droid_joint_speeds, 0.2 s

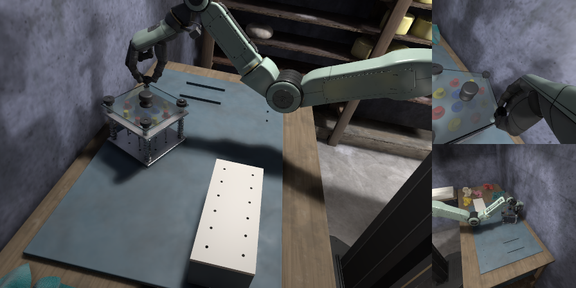R joints 12 54 75 20 -92 -24, 831 -69 1060, 6 3 -100, 94 33 7, 20, tips 20 36 149, 31 76 150, 8 75 149, -13 52 67. Torso joints 588. Base. Camera 547 664 1493, 5 -75 -66, -98 -17 12

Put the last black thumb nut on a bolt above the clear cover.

[0.00, -0.04, -0.03, 0.00, 0.06, -0.02, 0.95, 0.000, 0.000, 0.000, 0.000, 0.000, 0.000, 0.000, 0.000, 0.000, 0.000, 0.000, 0.000, 0.000, 0.000, 0.000, 0.00]
